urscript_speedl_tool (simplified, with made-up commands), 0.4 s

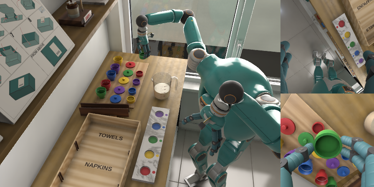R -12 960 1435, 0 100 2, 56 1 -83, 45, tips 0 -31 145, 12 31 146, -12 30 147. L 192 759 596, -28 96 6, -63 -23 74, 126, tips 0 75 145, 12 -74 147, -12 -74 147. Base. Camera 1170, -2 67 74, 100 3 0

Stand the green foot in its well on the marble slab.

right: speedl(in_tool([-0.119, 0.204, 0.014, 0.00, -0.02, 0.00]), a=5)
right: rq_move(194)
right: set_thumb([0.000, 0.000, 0.000])
right: set_index([0.000, 0.000, 0.000])
right: set_middle([0.000, 0.000, 0.000])
left: speedl(in_tool([0.000, 0.000, 0.000, 0.00, 0.00, 0.00]), a=5)
left: rq_move(0)
left: set_thumb([0.000, 0.000, 0.000])
left: set_index([0.000, 0.000, 0.000])
left: set_middle([0.000, 0.000, 0.000])
set_base([0.000, 0.000, 0.000])
